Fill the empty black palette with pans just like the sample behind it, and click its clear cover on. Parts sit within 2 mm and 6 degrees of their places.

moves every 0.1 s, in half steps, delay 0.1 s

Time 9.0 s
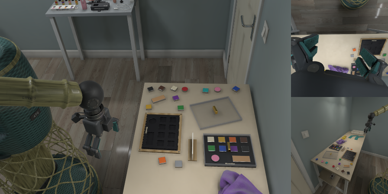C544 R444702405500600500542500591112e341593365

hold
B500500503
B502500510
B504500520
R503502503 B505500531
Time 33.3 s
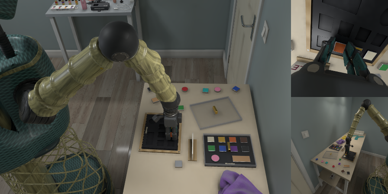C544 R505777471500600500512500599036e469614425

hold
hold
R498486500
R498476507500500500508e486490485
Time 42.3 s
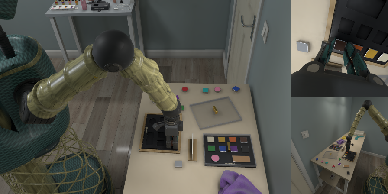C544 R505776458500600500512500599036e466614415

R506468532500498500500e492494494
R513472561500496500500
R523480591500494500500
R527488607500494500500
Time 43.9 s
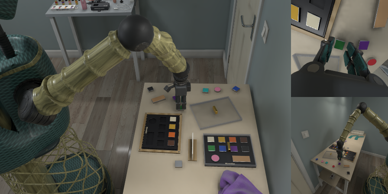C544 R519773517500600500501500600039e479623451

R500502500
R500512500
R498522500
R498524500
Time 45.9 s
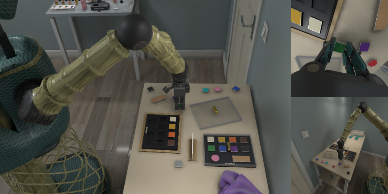C544 R517772515500600500503500600031e478622450

R419478438500508500500e455446470
R418496436498510500500e460454481
R429508446498510500500
R452518463499508502500
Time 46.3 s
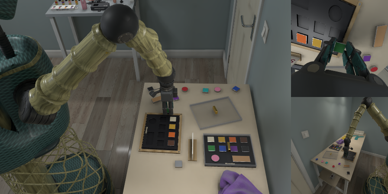C544 R501768502501600500509500600031e469610444

R472522478
R487516491500502500500
R495506497500502500500
hold
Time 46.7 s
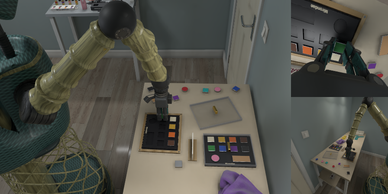C544 R495772498500600500512500599031e467608447

hold
R500510500
R500518500
R500522502
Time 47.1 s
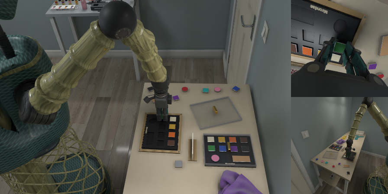C544 R495773497500600500513500599031e467609447

R500520502500498500510
R498512500500498500505
hold
hold
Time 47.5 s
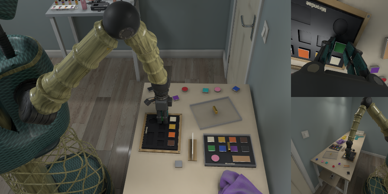C544 R495777498500600500512500599036e469611451

hold
R500500500
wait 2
R500486500
R505474503500502500508e491488482
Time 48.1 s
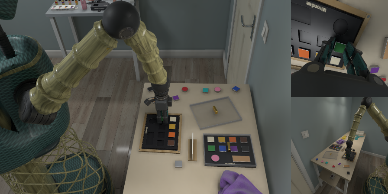C544 R495776498500600500512500599036e469611451

R526470514500506500500e499498478
R554476526500512500500e510512483
R581484537500516500500e521526493
R594488545500518500500e530534503
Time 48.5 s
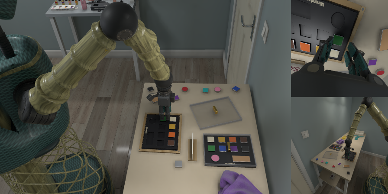C544 R501771500500600500516500599044e469610447

R598492548500518500500e532540515
R598496548500518498500e534542522
R601498549500520498500e534544529
R600500547500520498500e533544533
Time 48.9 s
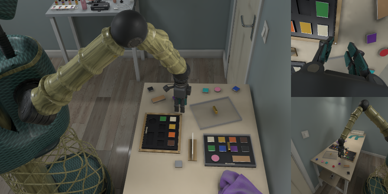C544 R521769510499600500529500596044e476619449

R598500548500518498500e532548537
R598500548501518498500
R600500547501520498500
R600500547500520498500
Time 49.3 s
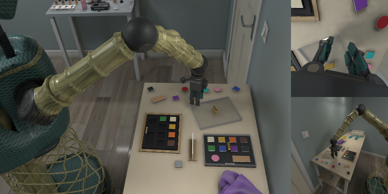C544 R543769521499600500543501590044e483629456

R599500550500518498500e528562547
R599500550501518498500e530568544
R600502547501520498500e527574551
R600502547500520498500e523582560
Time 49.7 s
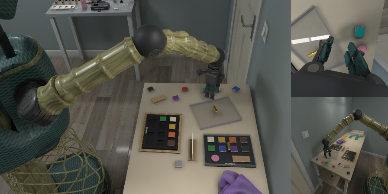C544 R564769531499600500555501583044e489643466

R600504547500518498500e522594565
R598506548499518496500e519606569
R589512542501518496500
R575516537501518498500
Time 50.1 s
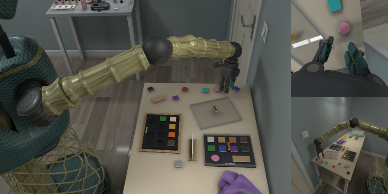C544 R585770541499600499567501574044e494663480

R554514528500514498500
R535514518499510496500
R519506510499506496500
hold
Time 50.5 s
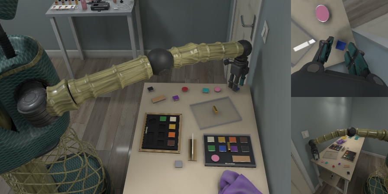C544 R598773547499600500574501567044e495686492

R500500502
hold
hold
R498508499
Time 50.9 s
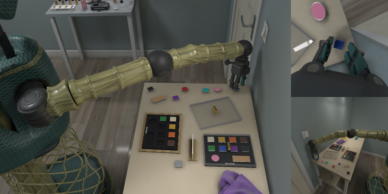C544 R599773547500600500575500566044e495688493

R495520497
R498524499
R500520500
hold
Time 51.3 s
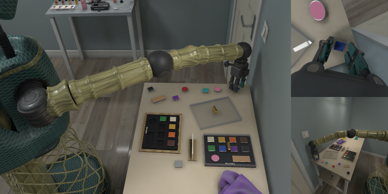C544 R598777547500600500575500566044e495689493

R498502500
R498498500500500500483
hold
hold
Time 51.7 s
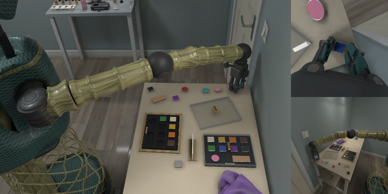C544 R598778547500600500575500566041e495690493

hold
hold
R500500500500500500495
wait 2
R498486500
R496474499
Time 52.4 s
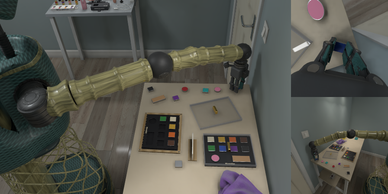C544 R598778547500600500575500566031e495690493

R478462487500494500500
R457460476500490500500
R437462464502488500500
R423474455500486502500e488380429
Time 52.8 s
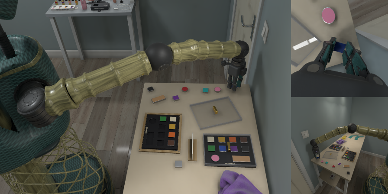C544 R592771543501600500572500570031e495675487

R413484450500484502500e485390421
R404490446500482502500e481400422
R399494443499480502500
R399496443499480502500
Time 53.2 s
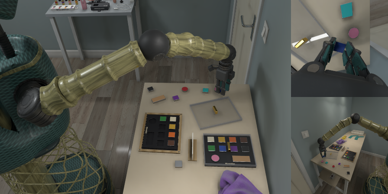C544 R573768532501600500562499578031e491650471

R399498443499482502500
R399498443499482502500e472438437
R401498440499480502500
R401500442500480502500
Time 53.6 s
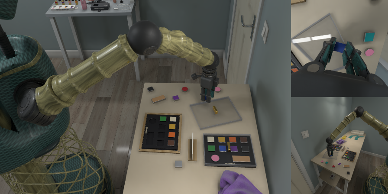C544 R552767520501600500551499586031e485633458

R401500442500480502500
R399500443499482502500e469454450
R401500442499482502500
R401500442499480502500
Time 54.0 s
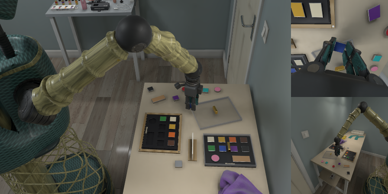C544 R530767507501600501538499592031e478621447

R401502442499480502500e464460464
R401502442498482500500e465462466
R403506444498482500500
R410512446499480502500
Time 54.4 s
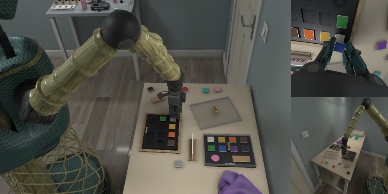C544 R509768495501600501525499597031e470612439

R423516455499482502500
R445516468498486500500e489490499
R467514482498492500500e498498500
R486508493e502500500
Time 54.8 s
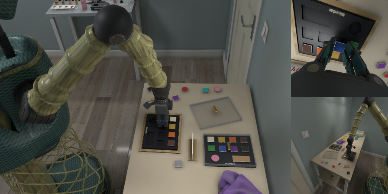C544 R495771486501600500513500599031e465607438

R498502499
hold
hold
R500506500
R500514500500498500500
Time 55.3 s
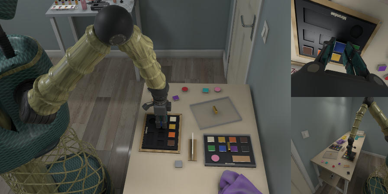C544 R494772485500600500513500599031e465607437

R500520500
R500520500500500500510
R500512500502500500505
R500504500
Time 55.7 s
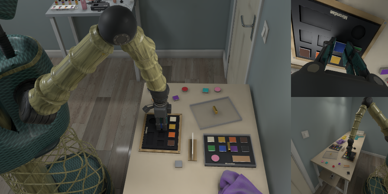C544 R494776485500600500512500599035e467609440

R500500500500500500500
hold
hold
R500486500
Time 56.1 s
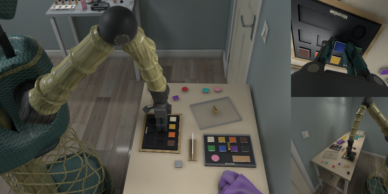C544 R494776485500600500512500599036e468610441

R501474504500500500507
R509470529500494500500
R523474558500488500500
R533482582500484500500
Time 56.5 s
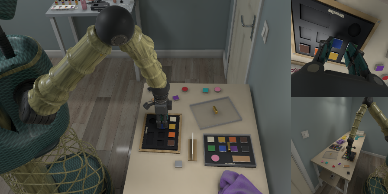C544 R495771489500600500509500600043e466608438

R538488596500480500500e526526531
R540494601500480500500e532534537
R542498601500480500500e533538543
R542502603502480500500e533540549
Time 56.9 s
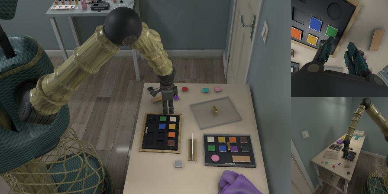C544 R503769509500600499495500600043e471613445

R542506601502478500500e533542551
R537510590502480500500e531542548
R530514577502480500500e527540543
R520516555501484498500e520534532
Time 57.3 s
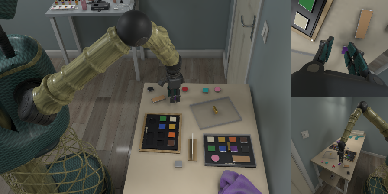C544 R512771530499600500480500598043e478622456

R513514534501488498500e514524521
R506508515
R503502505
hold
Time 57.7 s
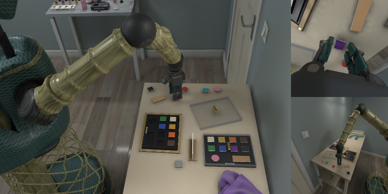C544 R514773536500600500473500596043e481627461

R500498500500500500500
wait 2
R498512500
R498522500
R498526500
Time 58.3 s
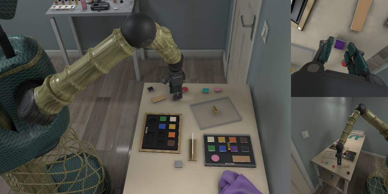C544 R514774536500600500473500596043e481628461

R498520500
hold
R500502500
R500500500500500500484
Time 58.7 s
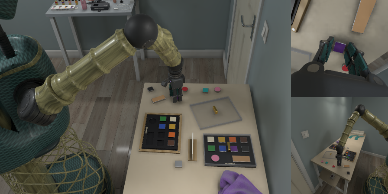C544 R514778536500600500473500596043e482630464

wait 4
R500498500500500500495
hold
hold
hold
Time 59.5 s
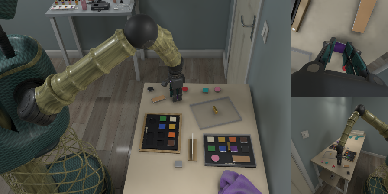C544 R514778536500600500473500596031e482630463

R500486500
R497472497
R489462474500504500500e485472467
R479460448500510500500e479462450
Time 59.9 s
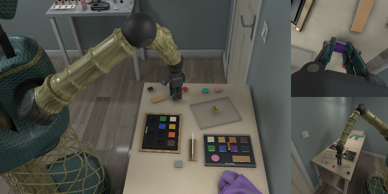C544 R514774536500600500473500596031e481628462

R472466422500514500500e472454437
R466476403500516500500e467456434
R464486396498518500500e467458434
R461492394498518500500
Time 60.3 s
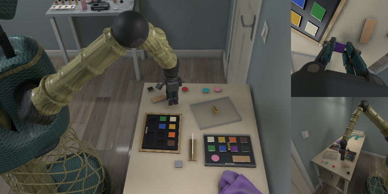C544 R508768518501600501483499599031e476619449

R463498394498518500500
R462502396499518502500
R462504396499518502500e469476444
R464508396498516500500e470478448
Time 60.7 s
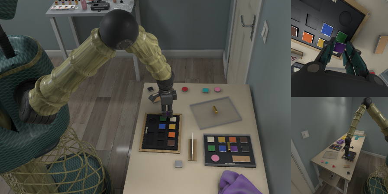C544 R500768495500600501497499600031e469611437

R466510405498516500500e474480463
R472514420498518500500e482484478
R480516445498514500500e490492492
R487514464498510500500e496496501
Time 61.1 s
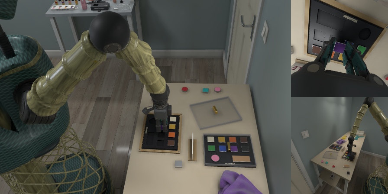C544 R493770476500600501509499600031e463607428

R494508483e499498504
Re500498502
hold
hold
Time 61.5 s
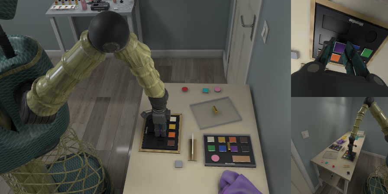C544 R492772473500600500512500599031e463607428

R500508500
R500516500
R500520500
R500520502500500500510
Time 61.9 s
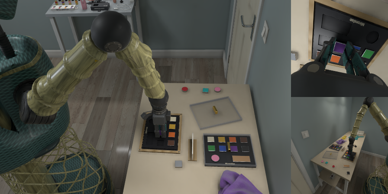C544 R492774473500600500512500599031e464607429

R498512500500500500505
hold
hold
hold
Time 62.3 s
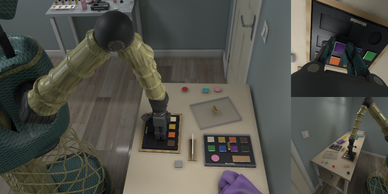C544 R492777473500600500512500599036e466609432

hold
R500488500
R500476506500500498508
R494470532500496498500e485486500
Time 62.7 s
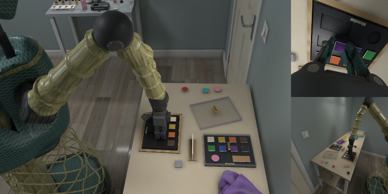C544 R492775473500600500512500599036e465608431

R489472565500490500500e494492516
R488480592500486500500e503496545
R485488607500484500500e510500565
R483494613500482500500
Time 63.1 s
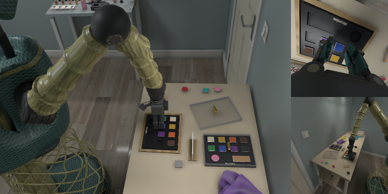C544 R490770488501600500504500600044e463606436

R483494615502482501500
R483498613502482501500
R485500613502484500500e514516571
R485500615500484500500e514518571
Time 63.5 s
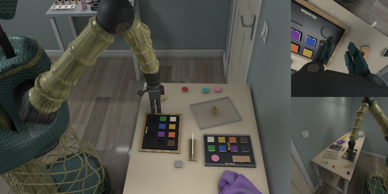C544 R486769512500600500491500600044e466607453

R483500615500482500500e511522569
R483502613502482500500e509524570
R482504612502484500500e509526570
R486508609502484501500
